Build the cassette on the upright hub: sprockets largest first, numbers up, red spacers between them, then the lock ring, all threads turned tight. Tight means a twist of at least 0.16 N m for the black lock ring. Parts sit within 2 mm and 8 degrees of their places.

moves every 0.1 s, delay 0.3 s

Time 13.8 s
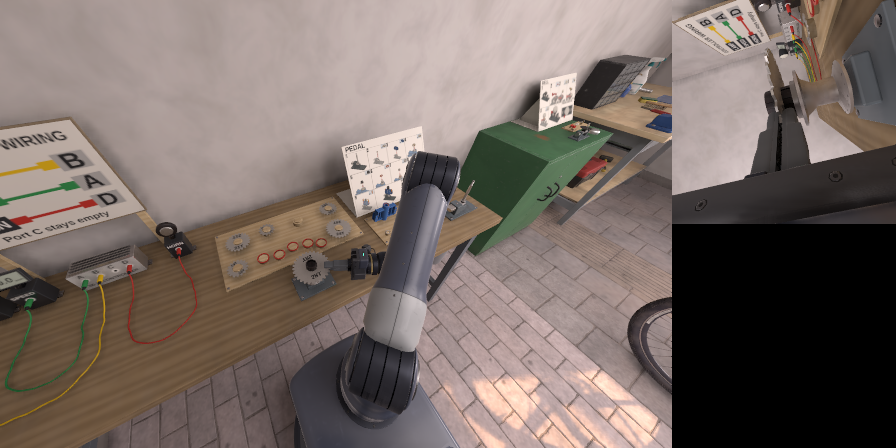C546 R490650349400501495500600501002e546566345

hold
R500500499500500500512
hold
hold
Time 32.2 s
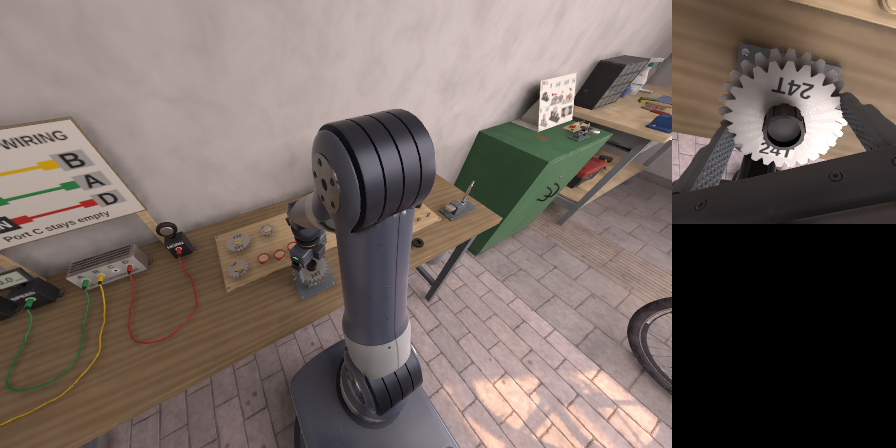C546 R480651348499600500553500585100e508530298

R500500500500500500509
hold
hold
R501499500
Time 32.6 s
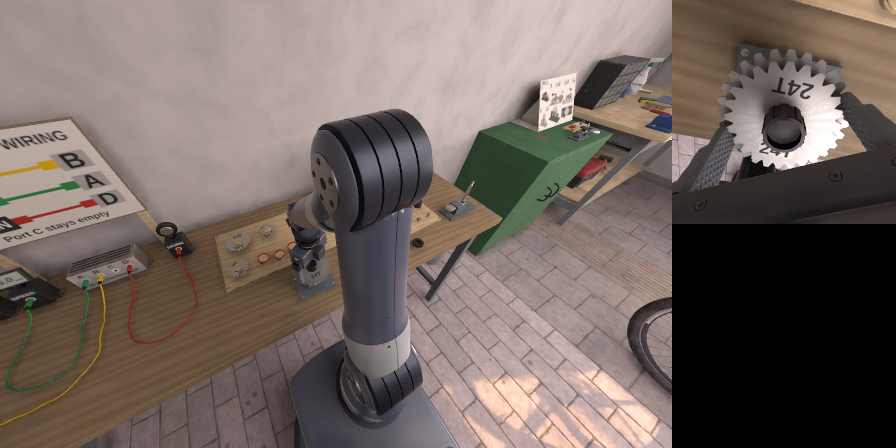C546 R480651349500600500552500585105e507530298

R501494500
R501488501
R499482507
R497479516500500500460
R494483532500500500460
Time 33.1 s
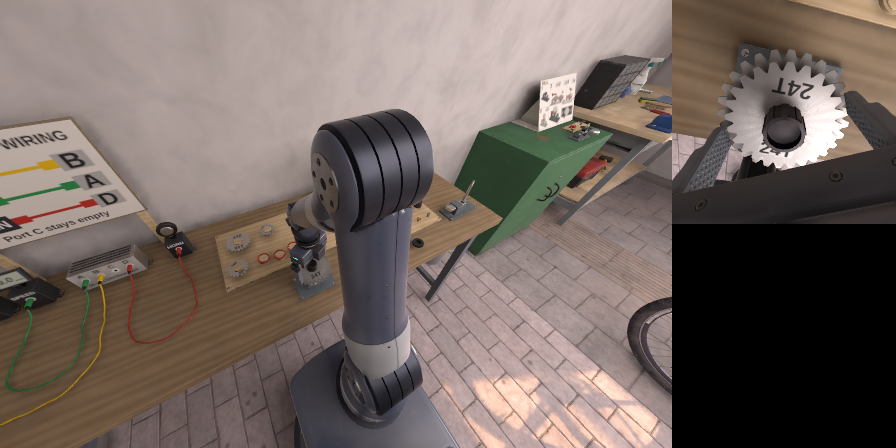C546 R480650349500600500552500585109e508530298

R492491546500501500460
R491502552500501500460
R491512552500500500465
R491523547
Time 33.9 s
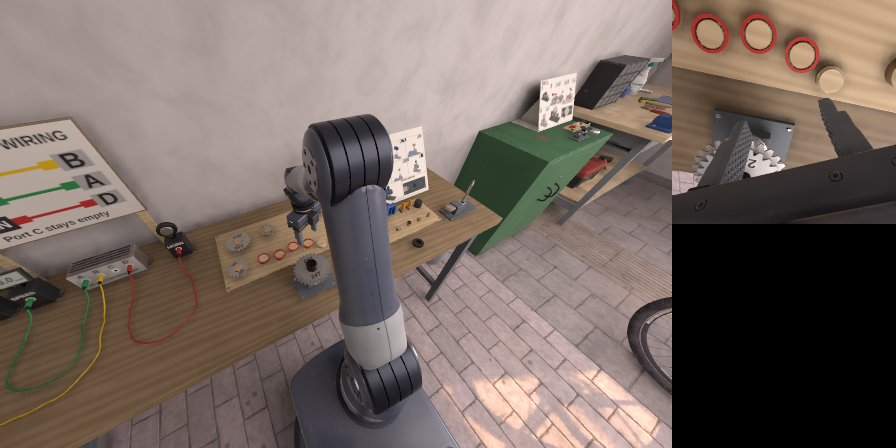C546 R474647378500600500553500585060e502538316

R500519503
R500509500
hold
hold
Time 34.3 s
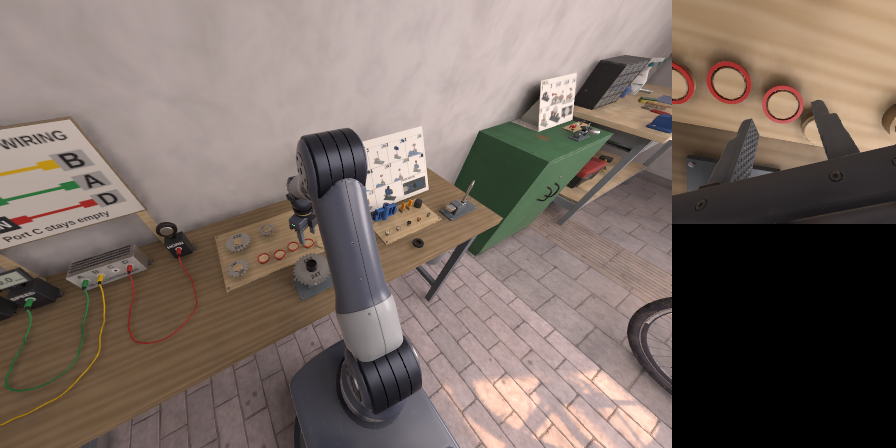C546 R472662388500600500554500584052e497548329

R501499499
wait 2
R501499499
R501499498
hold
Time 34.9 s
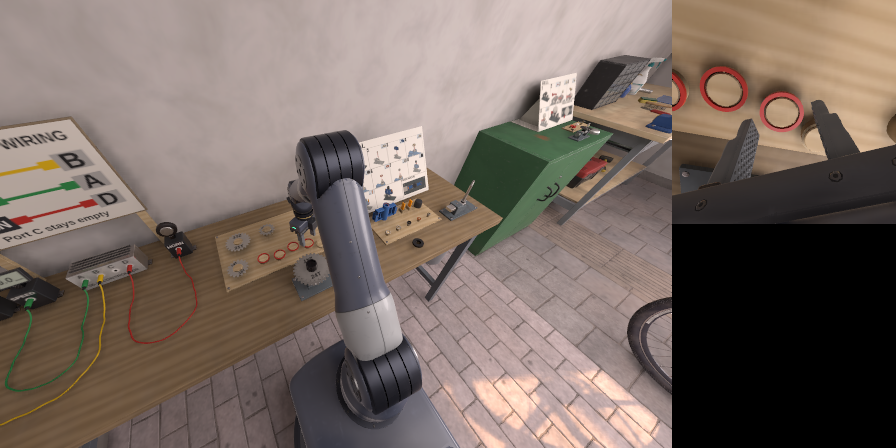C546 R472664388500600501554500584052e497549330

hold
hold
R500506499
R500512498
R500511498
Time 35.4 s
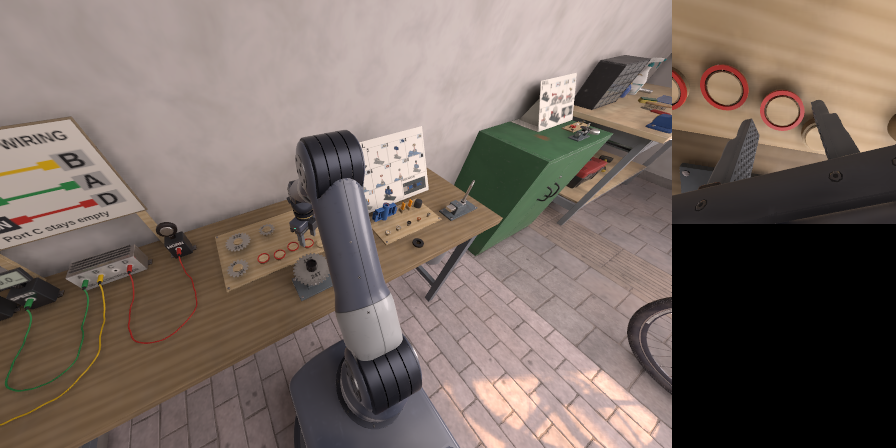C546 R472664388500600501554500584052e497548330

R500506499
R500503499
hold
hold
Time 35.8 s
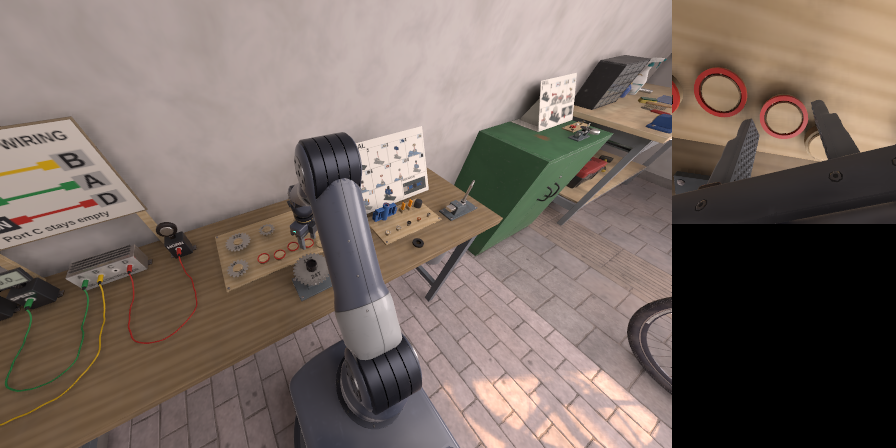C546 R472668387500600501554500584052e496550331

R501499500500500500486
hold
hold
R501500499500500500492
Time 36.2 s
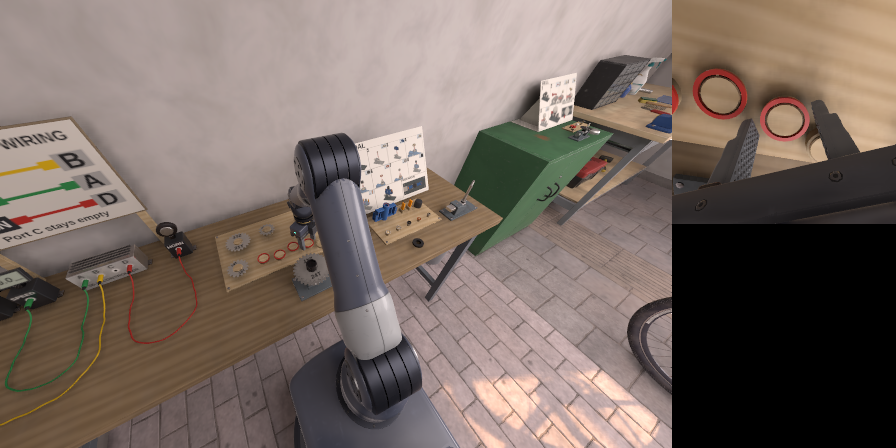C546 R472669387500600501554500584051e496551332

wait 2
R501499499500500500504
R501494499
R501488499
R501480495
R502472489
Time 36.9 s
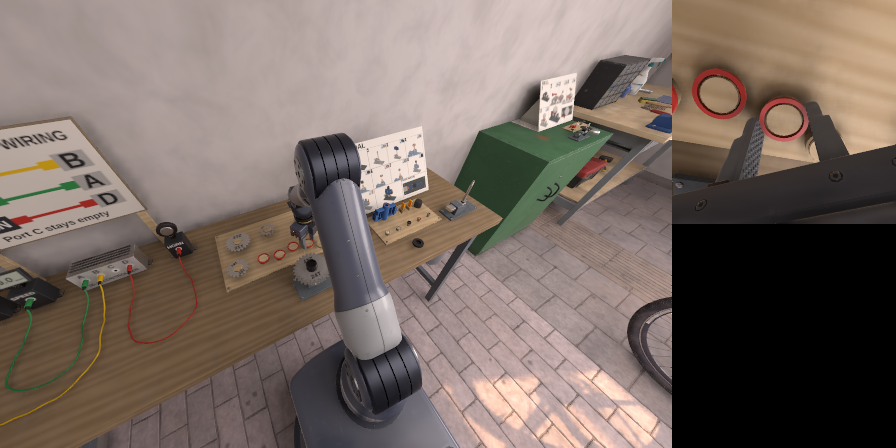C546 R472669387500600501554500584042e496550332

R505467477
R508464467
R509465459
R509469457
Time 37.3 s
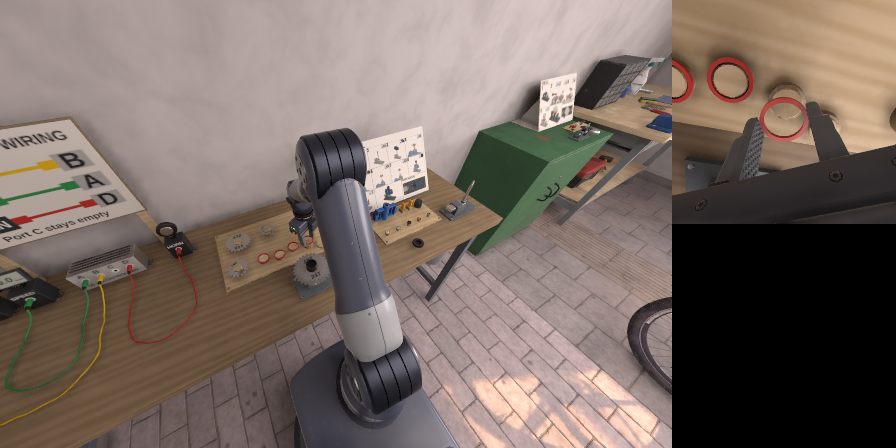C546 R472661385500600501554499584042e498546326

R510473455
R510478453
R509488457
R508498464
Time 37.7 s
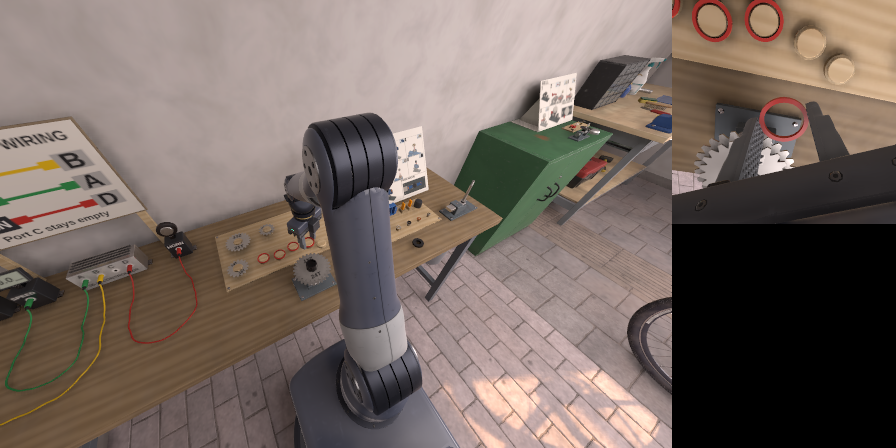C546 R476646369500600501554499584042e504534309

R505506478
R503509490
R501506497
R501502499
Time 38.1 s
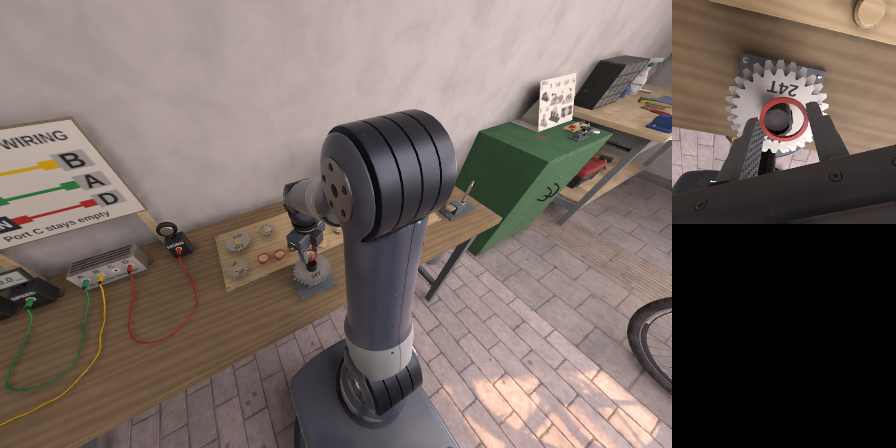C546 R479640351500600501554499584042e510528293

hold
hold
hold
hold
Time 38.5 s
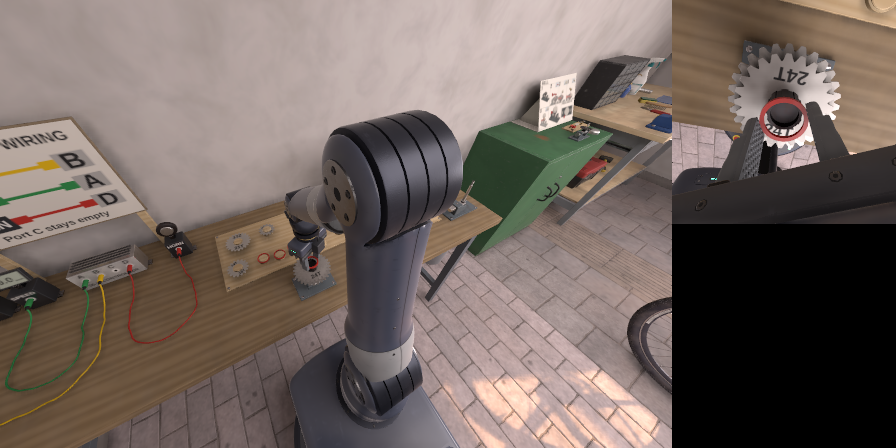C546 R480643348500600501554500584042e511528292

R500500501
hold
hold
R500500500
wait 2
R500502500502500499500
R499504500504500498500
R500504499503500498500
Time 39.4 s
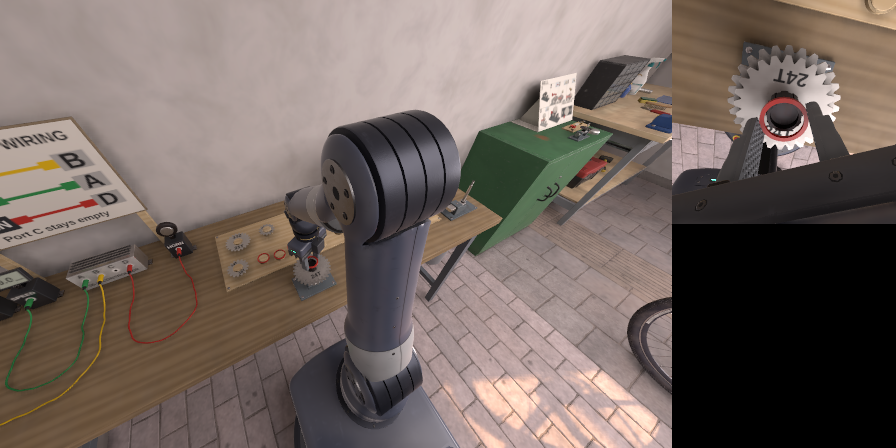C546 R480643348500600501554500584042e510528293

R501502499
R502501501
R502501502
R502501501
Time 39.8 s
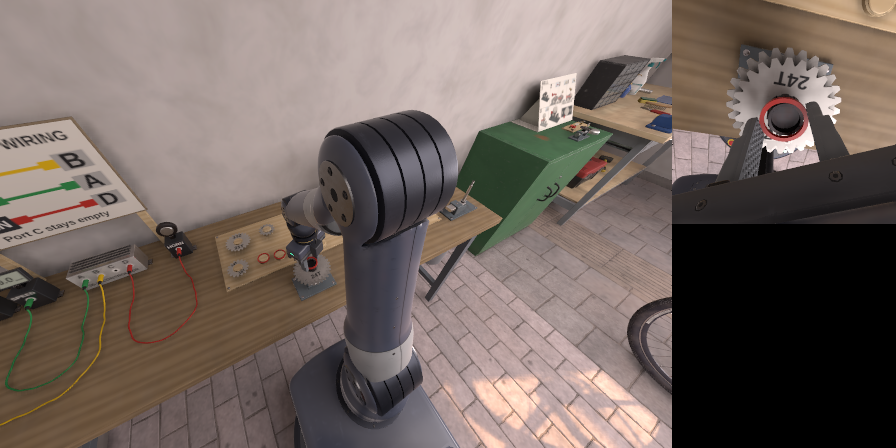C546 R480645348502600504554495584042e510528293

R502501500
R501502500500500501500
R500502500498500501500
R500506500497500502500
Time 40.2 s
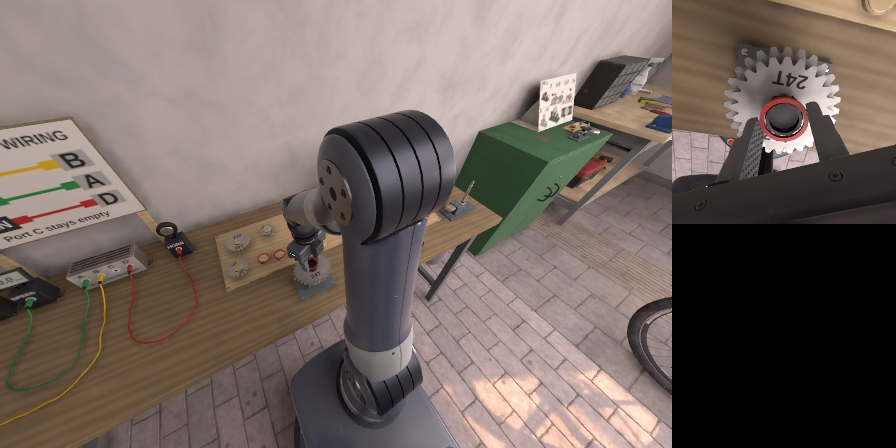C546 R480645349502600504554496584042e510529293

R500510500497500502500
R500511500
R500508500
R500504500
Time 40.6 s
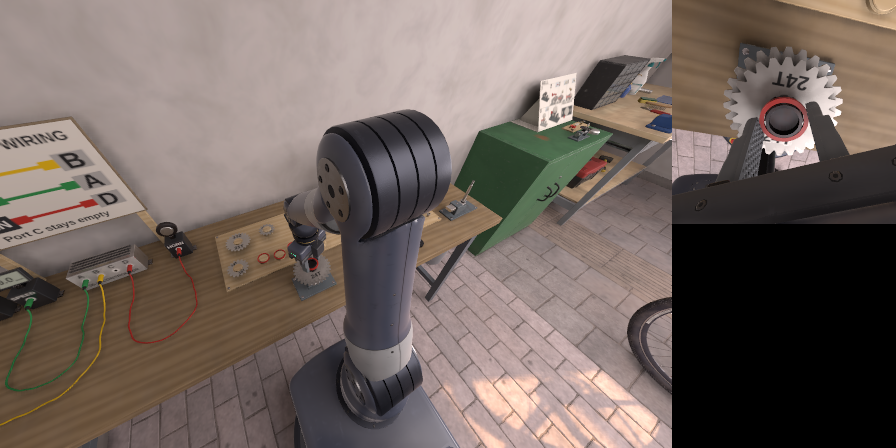C546 R480647349500600502554498584042e509529295

hold
hold
R500501500500500500510
R500501500500500500509
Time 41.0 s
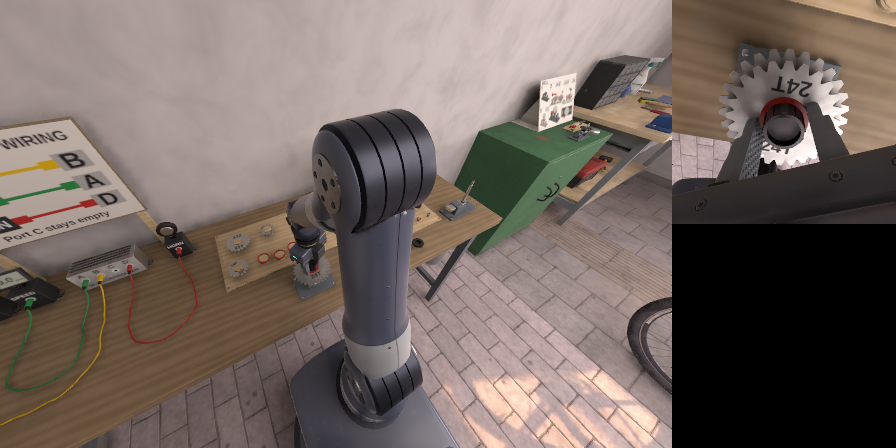C546 R480650349500600500554500584042e508530298

hold
hold
R501497500
R501492500
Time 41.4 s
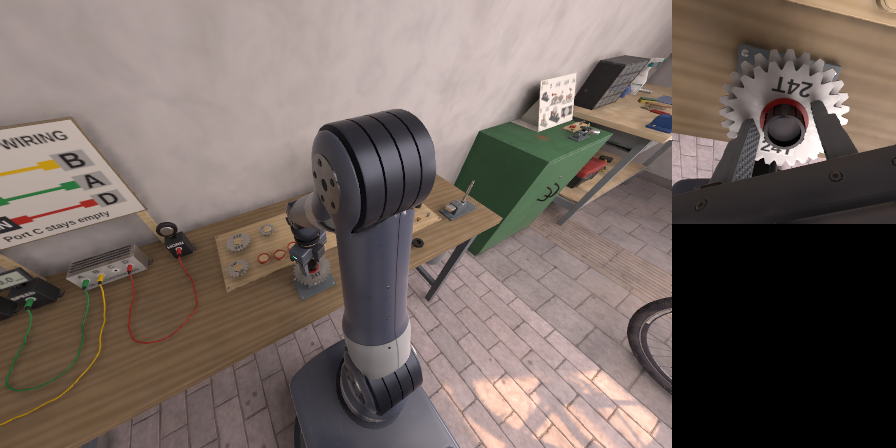C546 R480650349500600500554500584051e508530298

R500484500
R499476500
R493468503500501500540
R485461509500501500540
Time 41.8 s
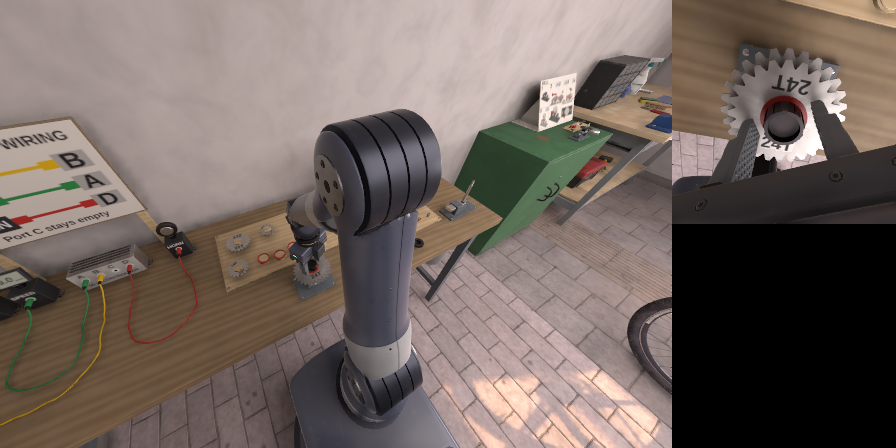C546 R480648349500600500554500584051e508530296

R475464514500501500540
R466474519500501500539
R459486522
R456496524
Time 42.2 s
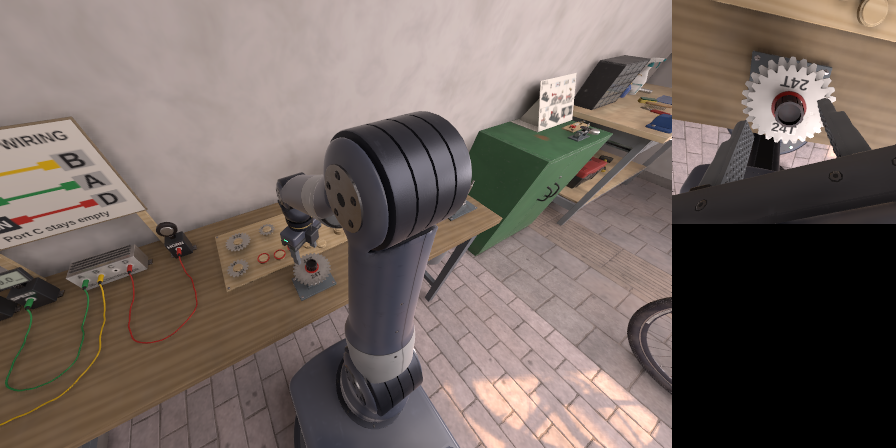C546 R475633351500600501555500584067e511528290

R456505524500501500500
R457510524
R457514524500501501500
R458517523
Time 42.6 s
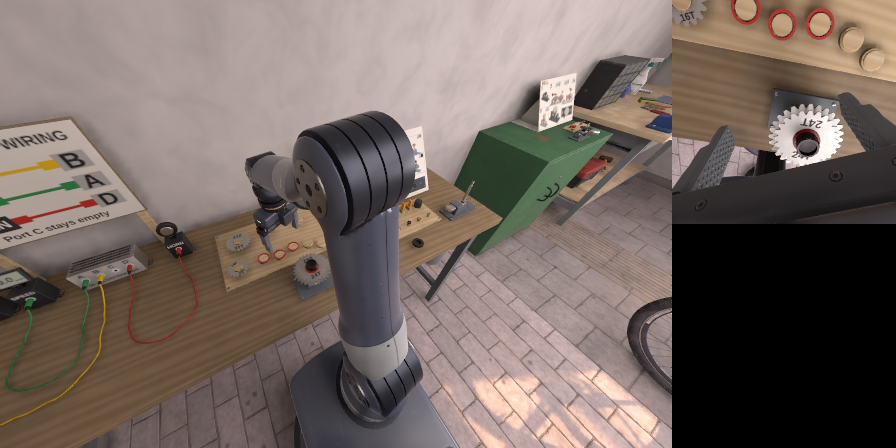C546 R457628361500600500555500583102e503531298

R460520522
R460522522501501501500
R461524521
R462525520
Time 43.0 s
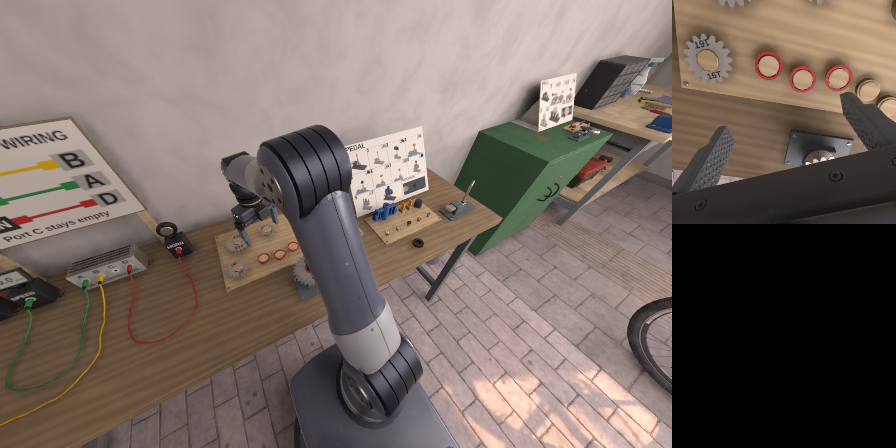C546 R438635371500600500556500583102e490539311

R464527520500501500500
R465529520
R468530518500501501500
R473529515
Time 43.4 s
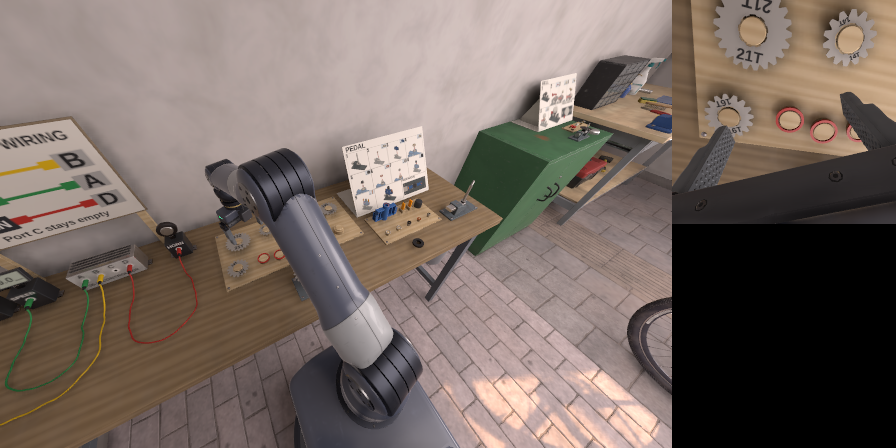C546 R421645380500600500557500582102e476553322

R482524510
R490518505
R496510502
R499504501
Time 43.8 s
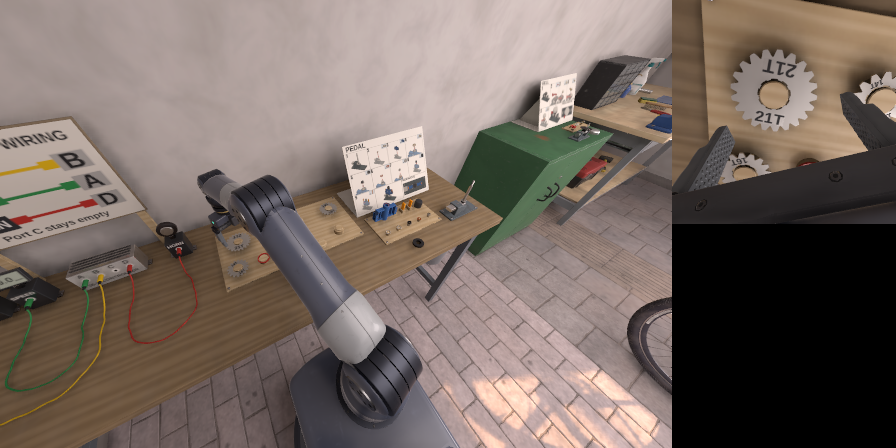C546 R408659387500600499559500581102e465571330

hold
hold
hold
hold
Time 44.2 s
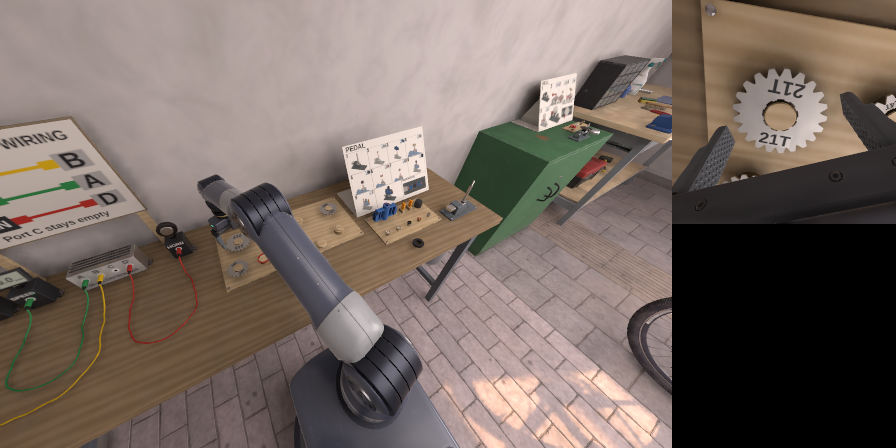C546 R405663388499600500558500581102e463576332

R502499499
R502498499
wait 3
R500504497501500500500
R500508495501499500500
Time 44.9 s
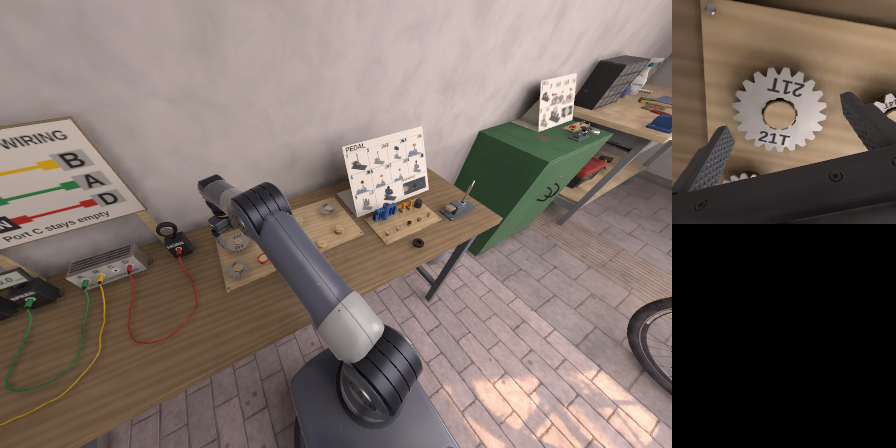C546 R406663388499600500558500581102e463576332

R500509496
R501509499
hold
R501501500
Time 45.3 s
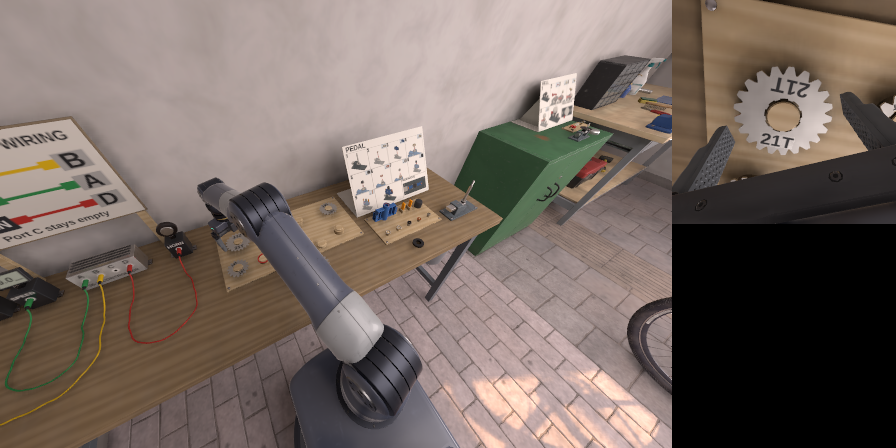C546 R405664387500600501558500581102e462576331

R501499500500500500478
hold
hold
hold
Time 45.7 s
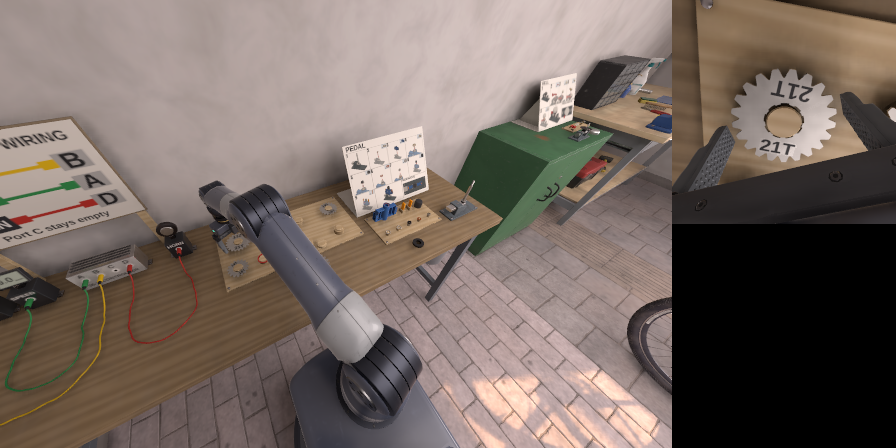C546 R405667387500600501558500582102e462577332

R501498499
R501493499
R503487499500500501490
R509481496
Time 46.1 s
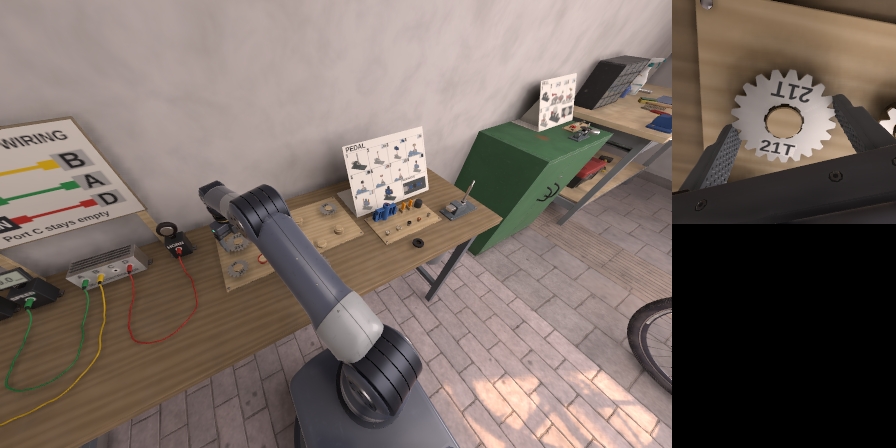C546 R405667387500600501558500582088e462577332

R517476491
R530473485500499500500
R541473479
R546476476500499499500
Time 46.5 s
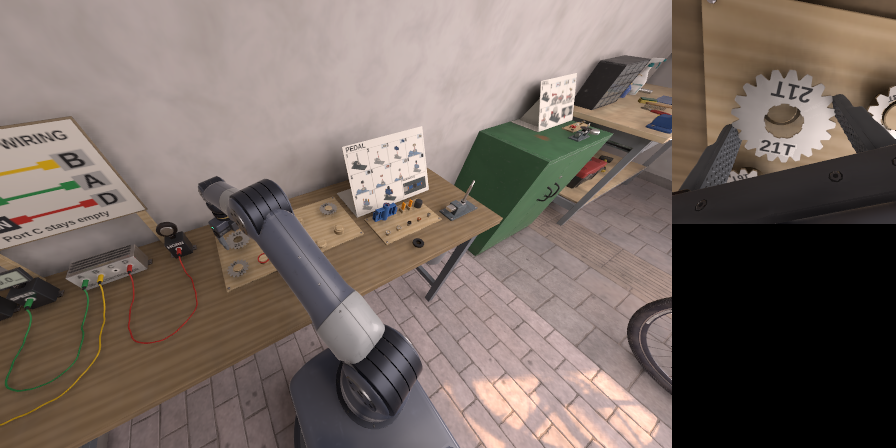C546 R407661386499600501558500582088e464573330

R548478475500499499500
R548481475500499500500
R548483475500499500500
R549485475499499499500
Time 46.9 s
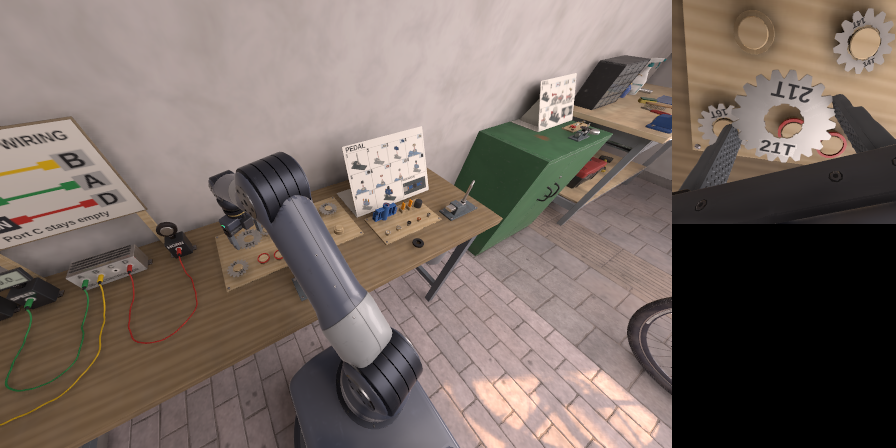C546 R425651377499600501556499583088e475555323

R549486474499498499500
R549488474
R550489474500499500500
R550491475500499500500
